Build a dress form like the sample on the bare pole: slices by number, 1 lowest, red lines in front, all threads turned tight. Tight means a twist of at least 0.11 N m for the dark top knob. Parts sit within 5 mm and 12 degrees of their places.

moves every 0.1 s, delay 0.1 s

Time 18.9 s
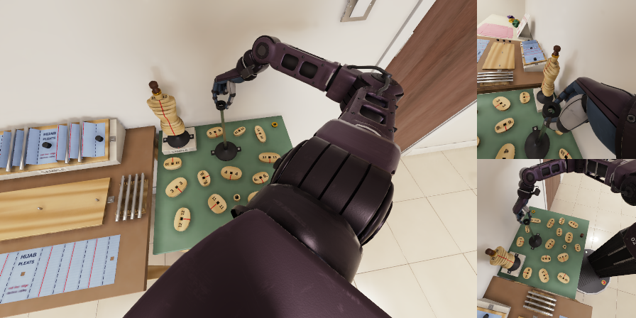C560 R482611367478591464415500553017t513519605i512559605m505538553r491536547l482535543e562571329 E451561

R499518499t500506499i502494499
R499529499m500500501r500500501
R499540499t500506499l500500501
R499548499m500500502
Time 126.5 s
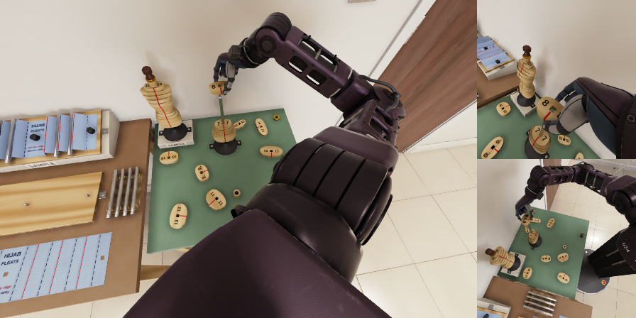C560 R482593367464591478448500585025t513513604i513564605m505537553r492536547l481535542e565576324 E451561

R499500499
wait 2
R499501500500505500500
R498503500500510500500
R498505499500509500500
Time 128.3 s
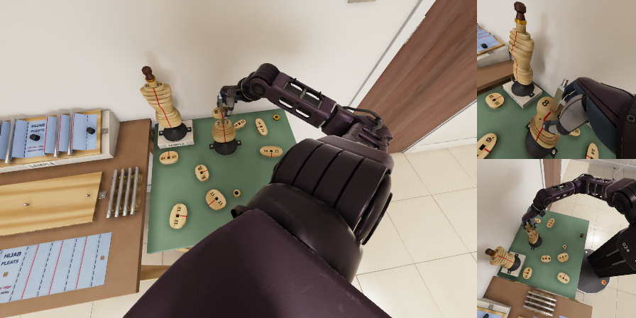C560 R482623367462591481456501590025t513513604i513564605m505537553r492536547l481535542e564590315 E451561

R499527499
R499513500
hold
hold
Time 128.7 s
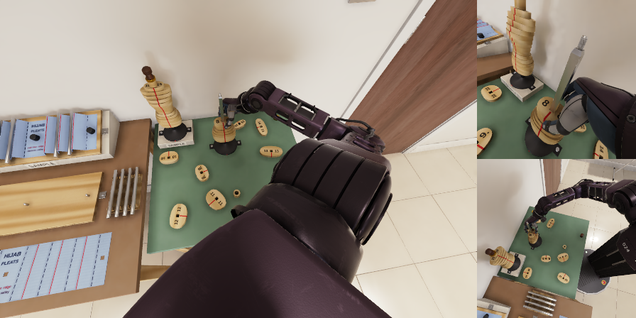C560 R482630367462591481456500590025t513513604i513564605m505537553r492536547l481535542e562593314 E451561

hold
Rt501508499i501492499
Rt499500500i500499500
Rt500498500i500502500
R499499499t500496500i500504500
Rt500490500i500511500m500499502r500500501l500500501
R500498500t500487500i500515500m500500505r500498505l501498504
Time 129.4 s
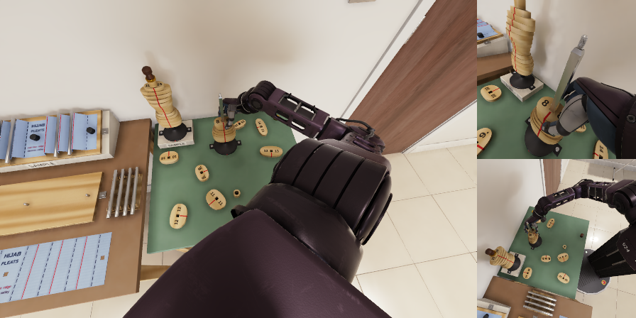C560 R482630367462591481456501590032t512508605i513569606m505537553r492536547l481535543e562593313 E451561

R504493501t500491500i500511500m500500505r500499504l500499503
R510487503m500500505l501499505
R521482502500498500500m500500505r500500502
R531480498500496499500l501499503
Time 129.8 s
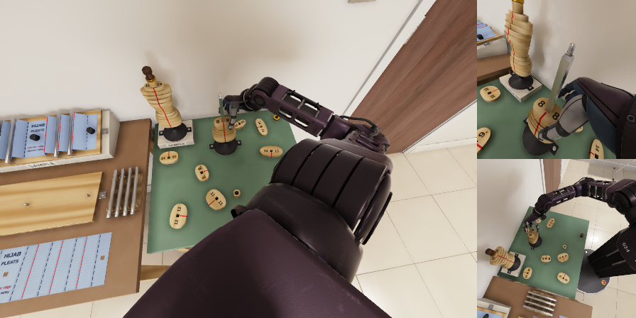C560 R486626368462591481456500590047t513499605i513580606m505537559r492534551l482533548e566590313 E451561

R534485485501494498500m500500503r500500502l500499502
R529493470501492497500r500500502
R520502455501489496500l500500501
R510506449502486496500r500500502
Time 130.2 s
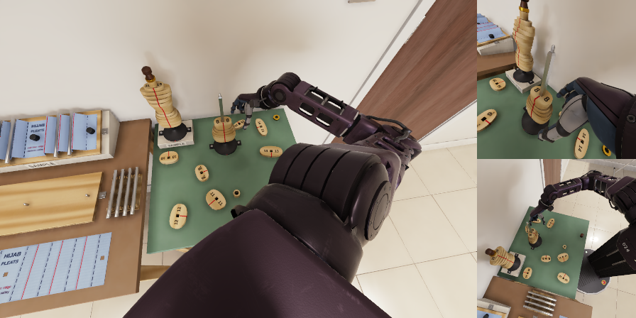C560 R497623358467592479447501585047t513499604i513580606m505537562r492534554l482532549e575586304 E451561

R500509448502484496500
R492511451503483496500e509496486
R483515457503482496500
R475519464503482497500
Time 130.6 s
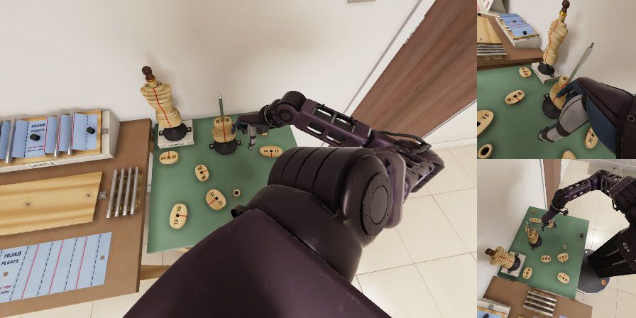C560 R497626342476594477432501574047t513499604i513580606m505537562r492534555l482533550e578585298 E451561

R466525472503482498500
R460529478502483498500
R456533485502485499500
R454535490502487499500e461532517
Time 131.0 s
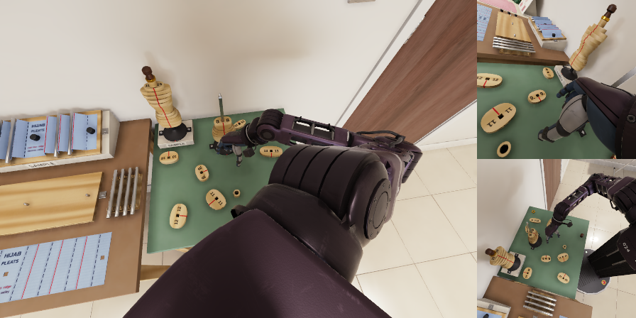C560 R482638331485596475416501554047t513499605i513580606m505537562r492534555l482533550e571591306 E451561

R453536493502488499500e457536511
R455535495502489499500
R464528498502492500500
R475519499501495500500
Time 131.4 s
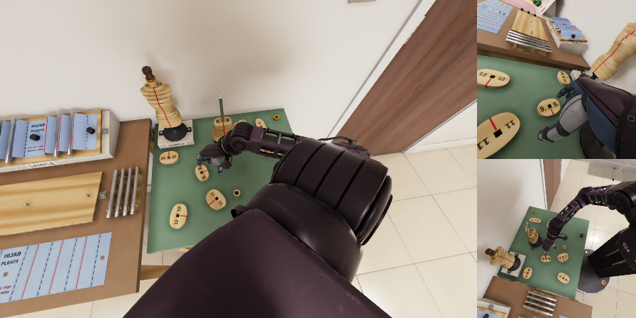C560 R467651329490597476409501542047t513499605i513580606m505537562r492534555l482533550e555603309 E451561

R486510500
hold
hold
R500499499
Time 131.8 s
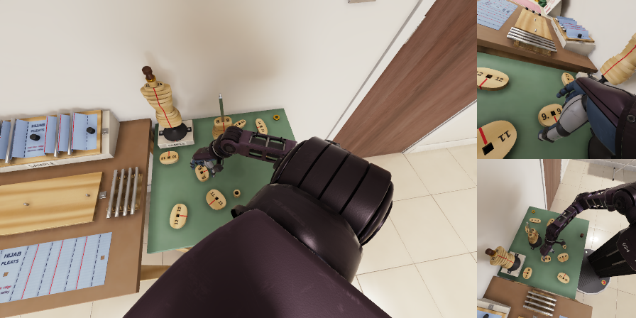C560 R463653329490597476408501540047t513499605i513580606m505537562r492534555l482533550e552605309 E451561

hold
R500497499
R499491500e501490500
R499482500e500481500
R499475500e500474500
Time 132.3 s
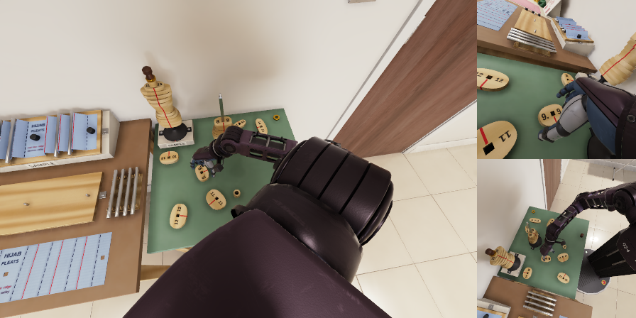C560 R463653329490597476408500540047t513499605i513580606m505537562r492534555l482533550e552604309 E451561

R499473499e501474500
R500476499e501476500
R500484499e501482500
Re500491500
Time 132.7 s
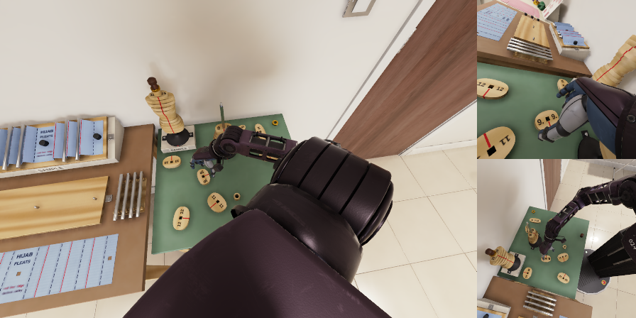C560 R463653329490597476408500540047t513499605i513580606m505537562r492534555l482533550e552604309 E451561

hold
hold
R499499500
hold
hold
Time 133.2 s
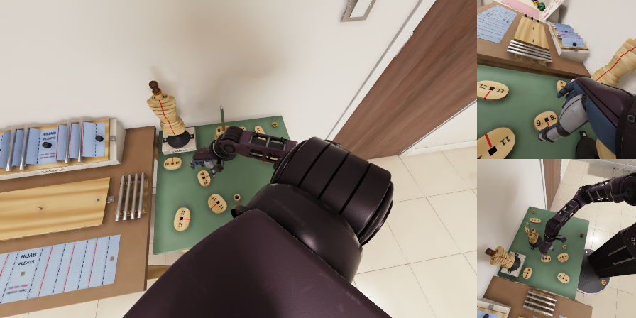C560 R463653329490597476408500540047t513499605i513580606m505537562r492534555l482533550e552605309 E451561

R499502500501497500500
R498506501502493500500
R496513502504485499500
R495520504505478498500
R494525505507473499500
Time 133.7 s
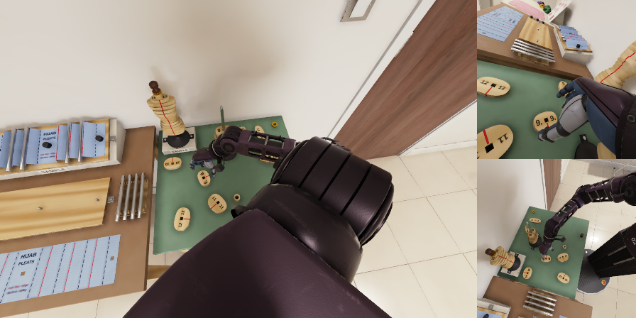C560 R462656330494597478404500528047t513499605i513580606m505537562r492534555l482533550e549604314 E451561

R493528506508470500500
R494528506508469500500
R494526505507471500500
R495520504506477501500
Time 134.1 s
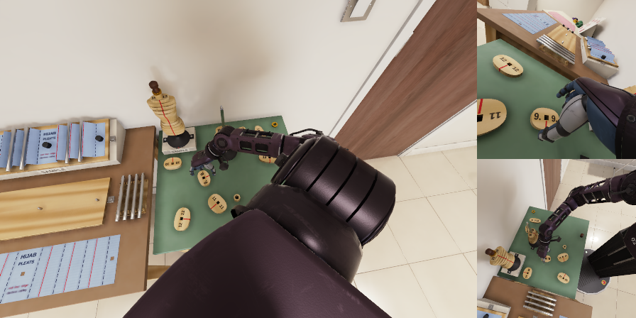C560 R461666332500599486400500495047t513499605i513580606m505537562r492534555l482533550e542604318 E451561

R497514502504484501500
R499507501503491501500
hold
hold
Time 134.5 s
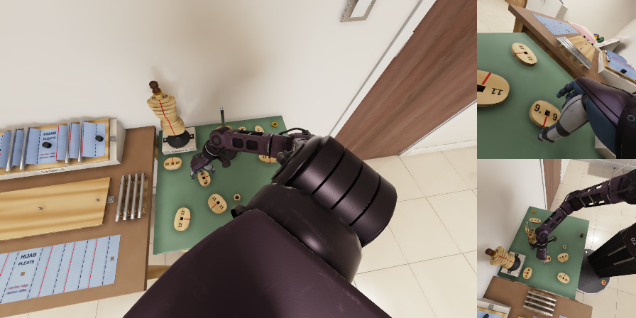C560 R460672333502600492404500470047t513499605i513580606m505537562r492534555l482533550e536605319 E451561

R499499499
hold
hold
R500508499t500505500i500496500
R500514500499500499500
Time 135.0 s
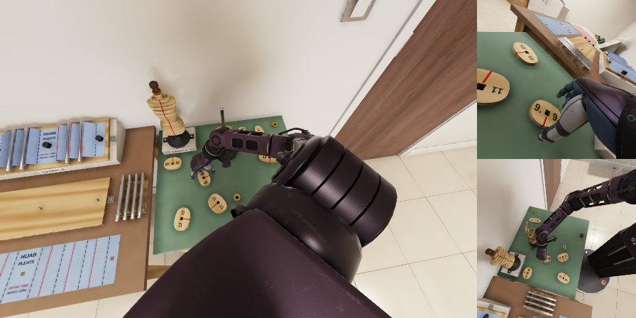C560 R460673334502600492404500470045t513500605i513579606m505537562r492534555l482533550e535605319 E451561

R500516499
R499511500t500504500i500497500
R500506499i500496500
Rt500504500
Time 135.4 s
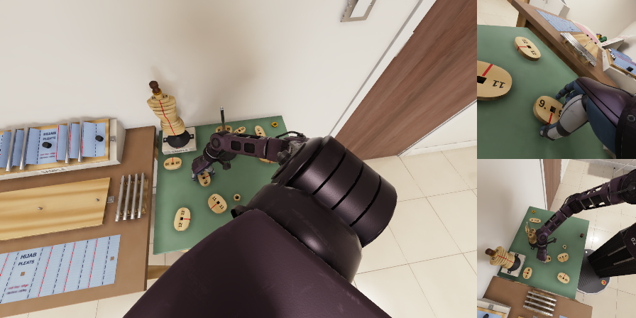C560 R460678334503600491404500471038t513505605i513574606m505537562r492534555l482533550e533607318 E451561

R500500499t500501500
Rt500504500i500496500
Rt500499500i500501500
Rt500504500i500496500
Rt500509500i500491500
Rt500511500i500489500
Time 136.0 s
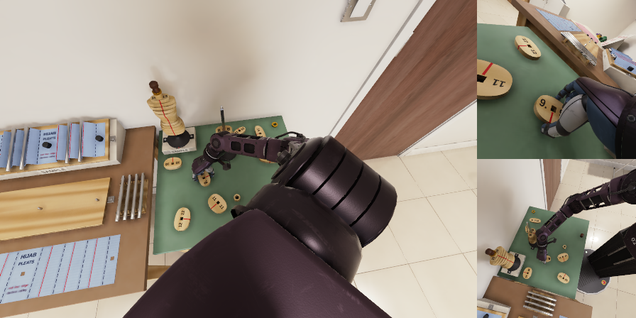C560 R460678334503600491404500470032t512509605i513570606m505537562r492534555l482533550e533607318 E451561

Rt500501500i500499500
Rt501506499i501494499m500500499l500500499
Rt501512498i501488498m500500497r500500498l500500498
Rt501515498i501486498l501500498
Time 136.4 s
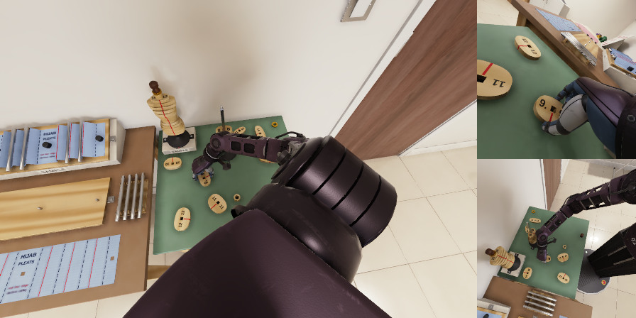C560 R460678334503600491404500470027t513512604i513566606m505537561r492534555l482533549e533607318 E451561

Rt501517497i501484497m500500497r500500498l501500498
R500496499501502500500m500500497r500500498l501501498
R500489499501503500500r500500498
R501485499500509500500i502484497m500500497r500500498l500500498
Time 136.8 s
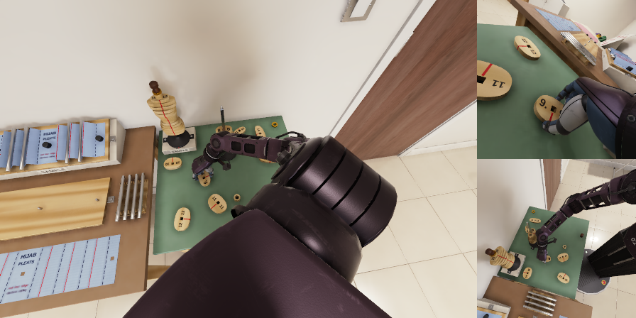C560 R460676334503600492404500472026t513513604i512566605m505537557r492534552l483533547e534607318 E451561

R503487498500518500500
R505493497500527500500m500500498r499500498l500500498
R505497497500534500500t500516497m500500498r499500498e523508477
R505501497500534500500
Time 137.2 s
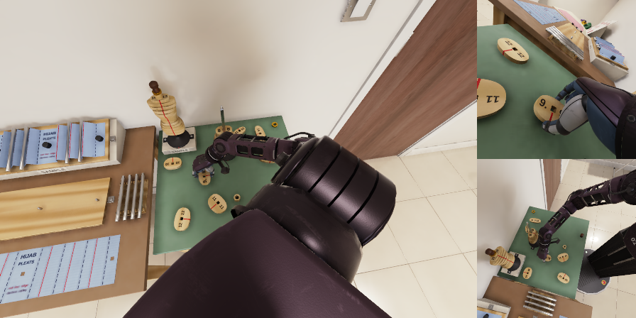C560 R461673333500600491400500502026t513513604i513566605m505537555r492534550l482533545e542607314 E451561

R505506497500531500500m500501498r500501498l500501499
R503510498500523500500
R502513498500513500500
R500512499501505500500
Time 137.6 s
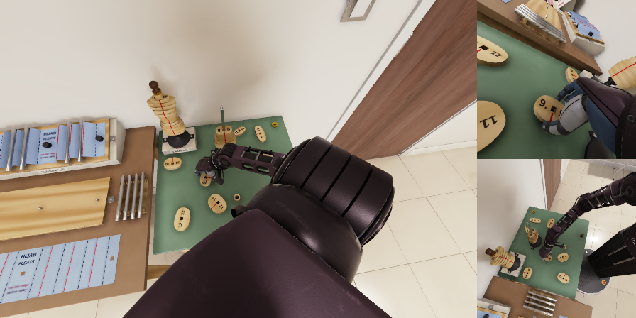C560 R463676333497600491406500534027t512513604i513566605m505538553r492535548l482534544e544612304 E451561

R500507499501501500500
hold
hold
hold
